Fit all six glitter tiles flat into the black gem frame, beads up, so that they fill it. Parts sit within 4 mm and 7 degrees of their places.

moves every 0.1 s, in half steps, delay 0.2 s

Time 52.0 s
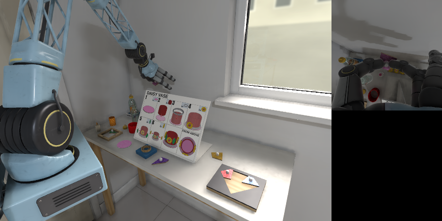C523 R481567535529572563585510449010t500481658i530614666m500515660r470613666e426442413

R591448403522528506500
R588452398519530510500e516474421
R585460393516532512500
R580466391512532514500
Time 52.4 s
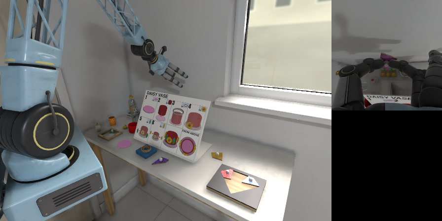C523 R501555516539562568574523437010t500481658i530614666m500515660r470613666e434435396

R579478389511532517500
R579486389510534519500
R574498392509534520500
R569508397506532520500
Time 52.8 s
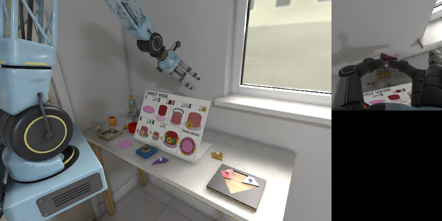C523 R517549495547560564556536425010t500481658i530614666m500515660r470613666e435431381

R563520402504532520500
R561528406502532521500
R557534403502532521500
R559544398502536524500
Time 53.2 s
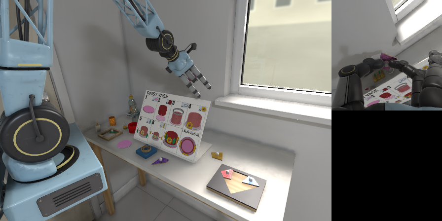C523 R531552474552565556531546417010t500481658i530614666m500515660r470613666e437429373

R558558392503538526500
R551566393501538527500
R546574391499538528500
R538576393497536529500
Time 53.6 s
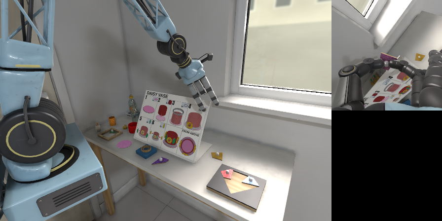C523 R543562454553573544501551414010t500481658i530614666m500515660r470613666e442430370

R532582394497536529500
R527584394496536530500e560520506
R522588397495536532500e566524508
R520592394493538533500
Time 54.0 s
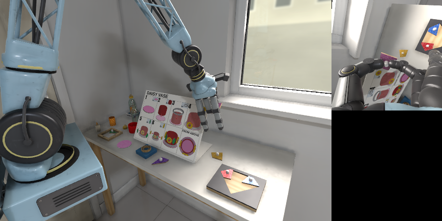C523 R550578432546583531470547417010t500481658i530614666m500515660r470613666e452433370

R520596394492538536500
R515590401491536534500
R513590402489534533500
R511592403487534534500
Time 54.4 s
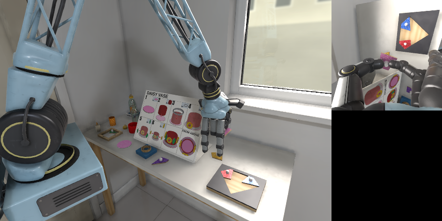C523 R554596411531593517440533427010t500481658i530614666m500515660r470613666e466438372

R510594408486534533500
R508592418487530530500e585564522
R505586434488524525500e579564516
R504574452491516516500e565556515
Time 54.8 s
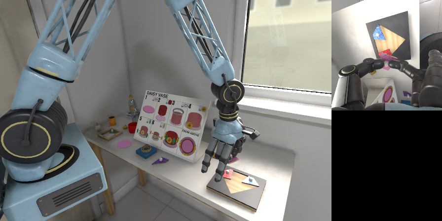C523 R556615392511599504419512442010t500481658i530614666m500515660r470613666e483448377

R502562474493510508500e548544517
R500544491e531530511
R501528497e517518507
Re506508503
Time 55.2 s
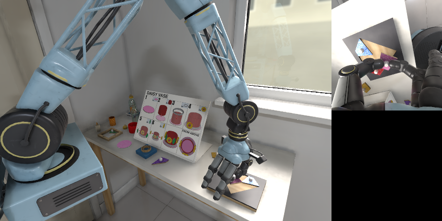C523 R556630383501600498413500451010t500481658i530614666m500515660r470613666e497460379

hold
hold
R498500501
hold
hold
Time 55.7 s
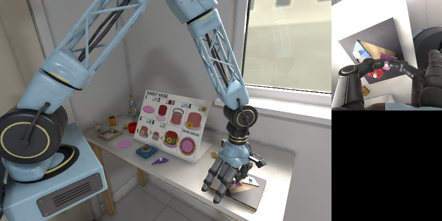C523 R557632383501600498413500451010t500481658i530614666m500515660r470613666e499462380

hold
R502500495503498501500
R504502491503496501500
R504508491503496501500
R503516496
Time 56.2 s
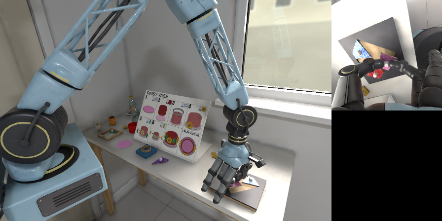C523 R556632383501600498413500450010t500481658i530614666m500515660r470613666e499462380

R500520500
R500520500
R498514501
R498508501
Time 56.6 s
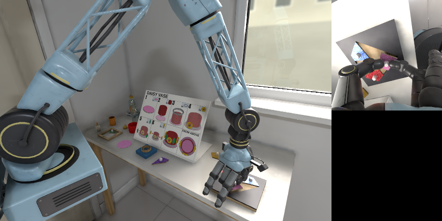C523 R557635382500600499414500449010t500481658i530614666m500515660r470613666e502464378

R496506497
R497504495
R497504495
hold
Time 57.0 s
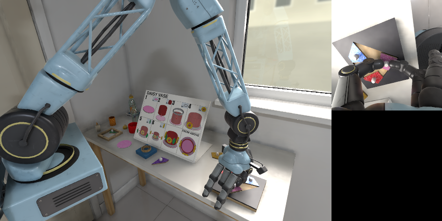C523 R557637382500600499414500449010t500481658i530614666m500515660r470613666e503466378

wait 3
R500502500
hold
hold
Rm500499500
hold
Rt500499500m500501500
hold
Rt500498500m500502500
R500500500t500498500
Rt500497500m500503500
Rt500497500
hold
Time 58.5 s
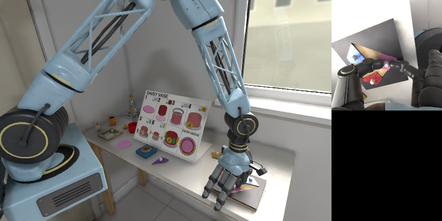C523 R556637382501600499414500449014t500480657i530614666m500517659r470613666e503466378

R500492500
R500482500
R499462503t500501500i500504497r500504497
R499446510502500499500t500501501i500507494r500507495
R495430528506498494500i500508493m500501501r500509493
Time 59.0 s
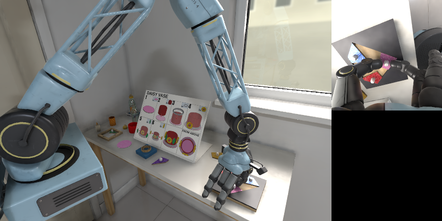C523 R556636382501600499414500449017t500478657i530614666m500518659r470613666e502465378

R490420549512496489500i500507494r500507494
R484412572517494484500i500505496
R480408586519492481500r500503498
R477410596521492480500
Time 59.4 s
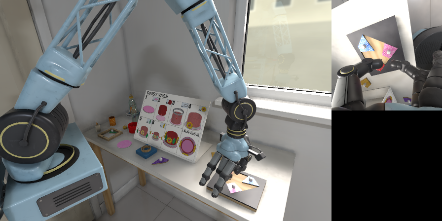C523 R556623387504600504415506448017t500479658i530621660m500519660r470622660e493455376

R476412599521492480500r500501499
R474414600520492478500i500501500
R474416603522492477500
R470418605522492477500
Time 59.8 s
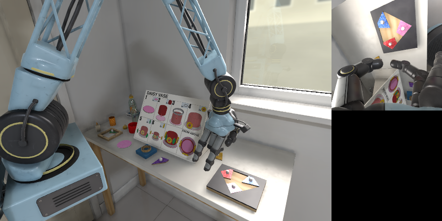C523 R551605406518597517420524446017t500479658i530624657m500519660r470624657e476443371

R469420603520492478500
R465422608517492477500
R461424609517492477500
R457430610515492478500
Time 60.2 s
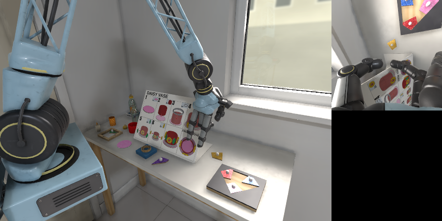C523 R546588427532590531428544446017t500479658i530624658m500519660r470624657e462436367

R454436609515492481500
R447442613513492482500
R440450612512490484500
R431458612510490485500e475496516
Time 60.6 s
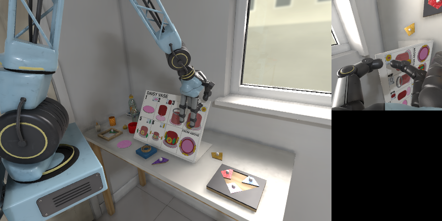C523 R537573448543580542439559448017t500479658i530624658m500519660r470624657e451432367

R426466608508490489500e483498518
R419476603507490492500
R413482599504488495500
R403490591503488496500
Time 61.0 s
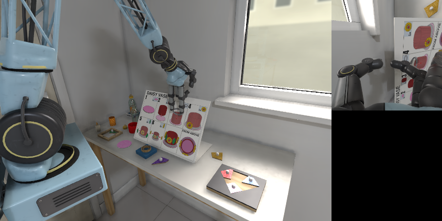C523 R524564470547573549448568449017t500479658i530624658m500519660r470624657e445431371

R393498587500486500500
R384508576497484504500
R383516565495484507500
R378524552493484508500
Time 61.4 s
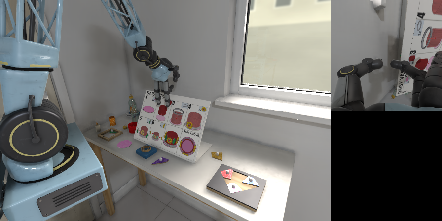C523 R504562489545571554454570446017t500479658i530624658m500519660r470624657e441431377

R376532544491484509500
R379544536489486508500
R380554531487486509500
R382562525484486509500
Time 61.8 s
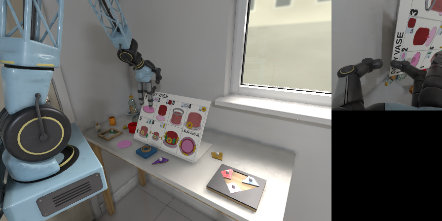C523 R479567500535576555457566438017t500479658i530624658m500519660r470624657e438432384

R386568521483488507500
R390576519481488508500
R392582515478490510500
R396586513475490509500
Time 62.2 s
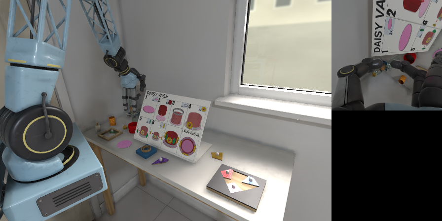C523 R455579505527583550460556428017t500479658i530624658m500519660r470624657e439435395

R397586512473490510500
R400588513470490512500
R405586513469492514500
R413586511469492514500
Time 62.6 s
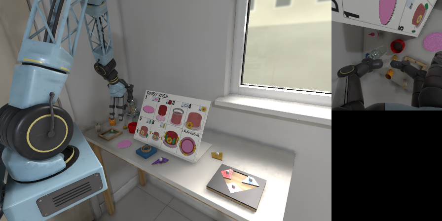C523 R433596508519591537463541417017t500479658i530624658m500519660r470624657e444445412

R416584509469492514500
R425582509472492515500
R432580509474494514500
R447576508479496511500
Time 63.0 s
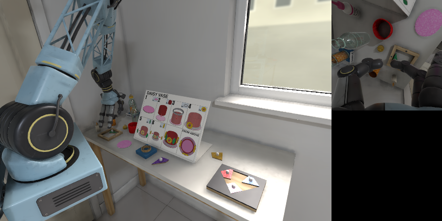C523 R415614509509598517465519408017t500479658i530624658m500519660r470624657e452461432

R463568504484496509500
R480552502492498507500
R493534499
R498518501
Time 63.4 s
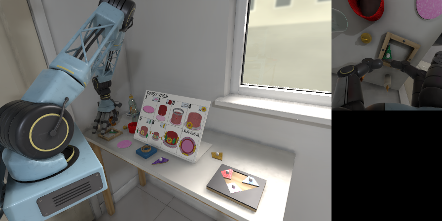C523 R403629511501600501467501406017t500479658i530624658m500519660r470624657e456479446

R500508500
hold
hold
hold
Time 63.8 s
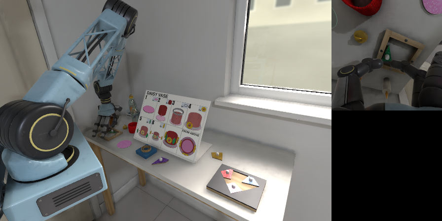C523 R402634511500600500467499405017t500479658i530624658m500519660r470624657e457484449

hold
R506504494
R511508492
R511512494
R505512497
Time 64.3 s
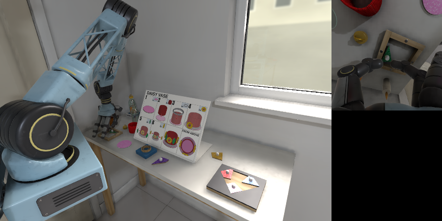C523 R403635510500600500467500405017t500479658i530624658m500519660r470624657e457483449

R502510499
hold
R500502500
hold
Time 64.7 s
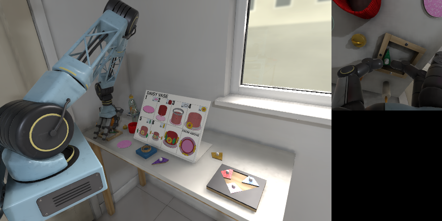C523 R404637510500600500467500405017t500479658i530624658m500519660r470624657e457484449

hold
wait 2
Rt500504500m500496500
Rt500505500m500495500
Rm500495500
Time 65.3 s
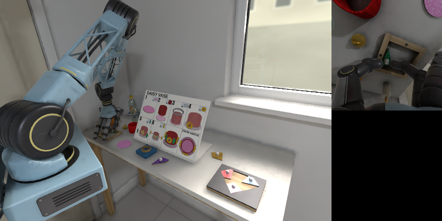C523 R404637510500600500467500405017t500479658i530624658m500519660r470624657e457485450

Rt500504500m500495500
Rt500503500m500495500
Rt500504500m500495500
Rt500500499m500498499r500500501
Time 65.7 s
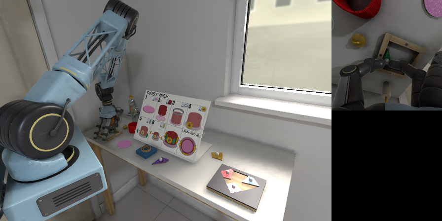C523 R404637510500600500467500405007t500483658i530624658m500514660r470624657e457485450

Ri500499500r500498502
R500500496i500499501r500496504
R496500488t500500499r500497502
R495500482
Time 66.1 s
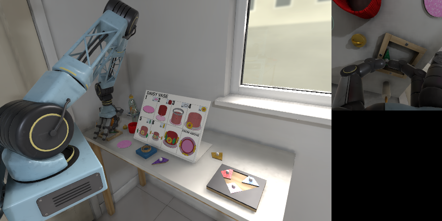C523 R404637510500600500467500405006t500484658i530623659m500512661r470625657e457485450

R494500480
R494498480i500499500r500503497
R494498480i500499500
R493498479r500505496
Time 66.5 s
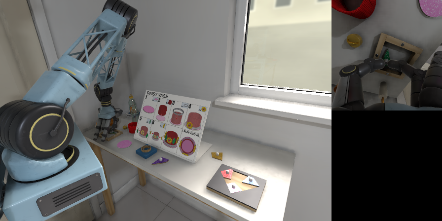C523 R403638507500600500467500405006t500483658i530622659m500512660r470617663e457483449

R494500480i500499501
R496500484
hold
hold
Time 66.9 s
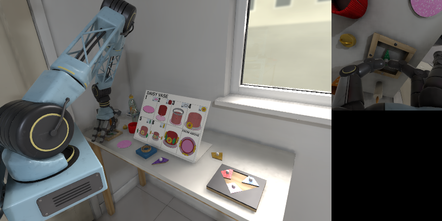C523 R402637503500600500467500405006t500483658i530621660m500512660r470619662e456481448

hold
hold
hold
Rm500500499
Rm500499500
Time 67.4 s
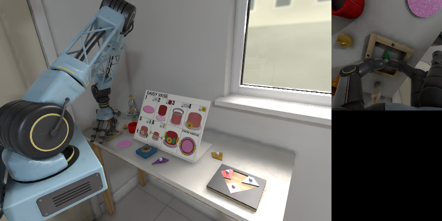C523 R402637502500600500467500405006t500483658i530620661m500512660r470622660e455481448

Rt500499500m500501500
hold
Rt500498500m500502500
Rt500495500i500502498m500506500r500501499
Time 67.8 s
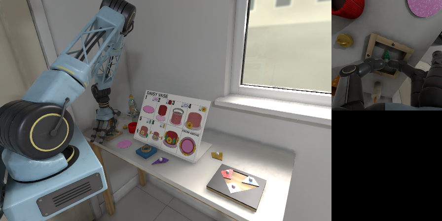C523 R402637502500600500467500405006t500483658i530620661m500512660r470622660e455481448

Ri500504497m500506500r500502498
Rt500497500r500503498
Ri500503497r500504497
Ri500501499
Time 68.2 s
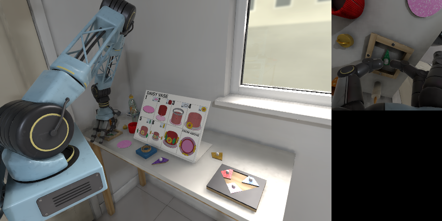C523 R402637502500600500467500405016t500479658i530623659m500518660r470621660e455481448

R500498500500506500500i500501499
R500498500502518499500i500504496
R500498500503534501500
R500498500503546501500
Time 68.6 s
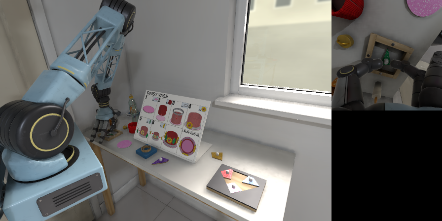C523 R402637502500600500465500406018t500478658i530622659m500519660r470624658e455481448

R501498502502556504500i500503498
R500498500504562503500
R500498500504566503500
R500498500502568504500
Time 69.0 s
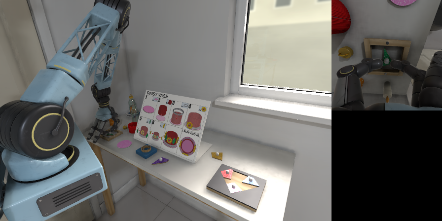C523 R402637502498600502435500424018t500478658i530623659m500519660r470624658e451478447

R501500502503566505500
R503500501503560505500
R500500500502552504500
R500500500501540502500
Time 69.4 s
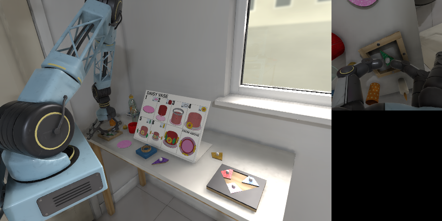C523 R402637503497600505408499461018t500478658i530625657m500519660r470624658e444474446

R501500502501526502500
R500500500501512502500
R502500499
hold
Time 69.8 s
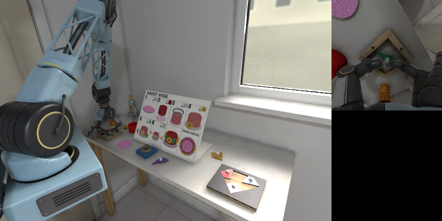C523 R402637503497600507401498486018t500478658i530625657m500519660r470624658e439471446

hold
hold
R498504496
R496508493
R497512495
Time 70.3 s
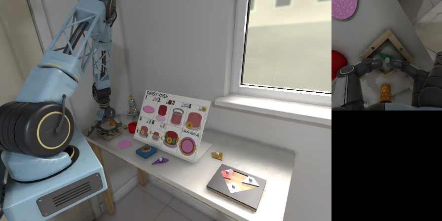C523 R402637503497600507401498486018t500478658i530625657m500519660r470624658e439471446

R499514498
hold
hold
hold
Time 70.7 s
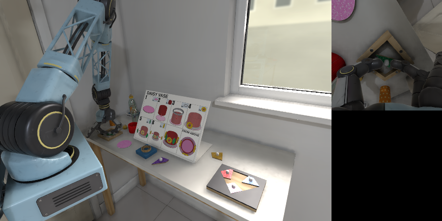C523 R401639502497600506401498486018t500478658i530625657m500519660r470624658e438472447

hold
hold
Rt500504500m500496500
Rt500505500m500495500
Rt500505500m500495500
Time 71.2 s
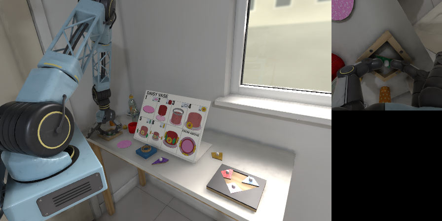C523 R401640502497600506401498486018t500478658i530625657m500519660r470624658e438472447

Rt500504500m500494500
Rt500499500i500499501m500498499r500501499
Rt500499499i500495504m500497498r500498501
Rt500500499i500493506r500497503
R500502500t500502499i500493506m500497498r500497502
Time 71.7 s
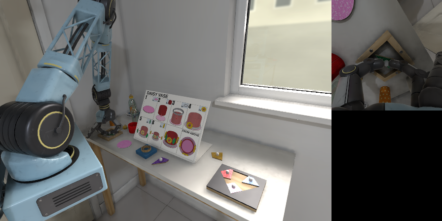C523 R401640502497600507401498486010t500481658i530624657m500515661r470623658e438472447

R500498500i500494505r500499501
R500488500
R504472498i500496502r500496503
R509456500502500499500i500497502r500499501
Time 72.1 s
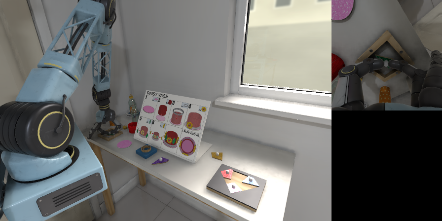C523 R401640502497600506401498486009t500481658i530616664m500514660r470619662e438472447

R522442499506500499500
R539430501513500495500r500499500
R558422503520500494500r500499500
R572418502521498493500
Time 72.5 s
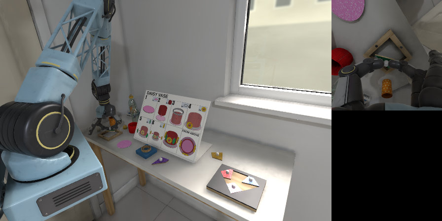C523 R404630502497600510401499486009t500481658i530613666m500514660r470618663e440467442

R587416501523498492500r500497502
R595414499526500488500
R599412499527500488500
R598410497528500489500
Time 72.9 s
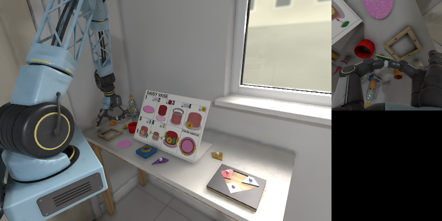C523 R420614503502597525401506486009t500481658i530613666m500514660r470615664e439453426

R604412494525500491500
R603412492522500490500
R605416489521498489500
R605418484519498490500
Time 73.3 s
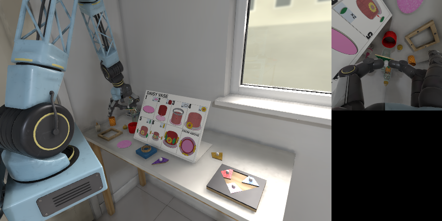C523 R440596503508590542402515487009t500481658i530613666m500514660r470613666e434440408

R597428482515500490500
R585444481511502492500
R567458485508500493500
R559460484505500493500
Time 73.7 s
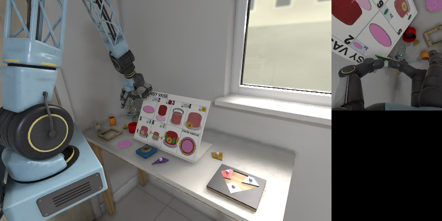C523 R460580500514584553403523489009t500481658i530613666m500514660r470613666e435434393

R565464481505500493500
R559468479505500493500
R550474480503500494500
R549476481502502495500
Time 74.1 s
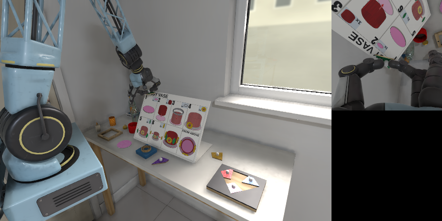C523 R473573497518581557405528490009t500481658i530613666m500514660r470613666e438432384

R554478478502502495500e515496469
R553480476502500495500e513498473
R550484475502500495500e514498472
R553484472501500493500
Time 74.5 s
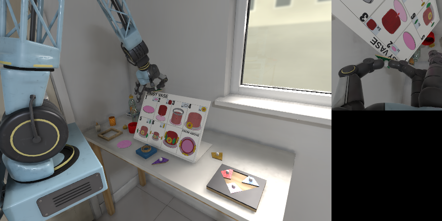C523 R483569493521579557406532491009t500481658i530613666m500514660r470613666e441431378

R552486470499500494500
R553488467499500494500
R561492461497502495500
R564496454496500493500
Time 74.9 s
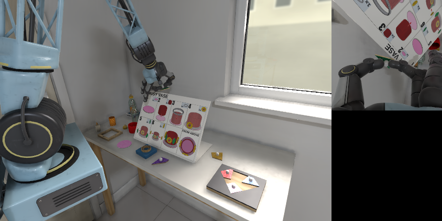C523 R493566488524578557407536491009t500481658i530613666m500514660r470613666e444431372

R562498455496500493500
R565504447494500494500
R569510438493502495500e525504471
R573518429492500493500e527506470
